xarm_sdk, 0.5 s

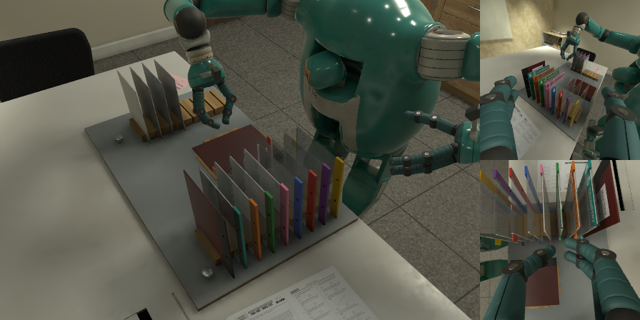R 470 -63 292, 6 48 -87, 99 -15 -2, 12, tips 0 -15 145, 12 14 147, -12 14 146. L 328 334 403, 40 -87 -27, -89 -44 9, 126, tips 0 75 145, 12 -74 147, -12 -74 147. Base. Camera 992 633 947, -48 -57 -67, -76 65 0
right.set_servo_cartesian([470.5, -62.6, 292.3, -179.0, -29.1, 80.6])
right.set_gripper_position(81)
right.move_thumb(0.0, -15.2, 145.2)
right.move_index(11.5, 14.1, 146.6)
right.move_middle(-11.5, 13.6, 146.1)
left.set_servo_cartesian([328.1, 334.2, 403.4, 162.1, -73.5, -46.5])
left.set_gripper_position(850)
left.move_thumb(0.0, 75.1, 145.4)
left.move_index(11.5, -74.1, 146.5)
left.move_middle(-11.5, -74.1, 146.5)
base.move(0.0, 0.0, 0.0)

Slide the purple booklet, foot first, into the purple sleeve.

right.set_servo_cartesian([445.6, -178.8, 291.2, -178.5, -28.5, 81.2])
right.set_gripper_position(82)
right.move_thumb(0.0, -15.3, 145.1)
right.move_index(11.5, 13.9, 146.5)
right.move_middle(-11.5, 12.9, 146.0)
left.set_servo_cartesian([328.4, 334.5, 402.5, 161.9, -73.4, -46.4])
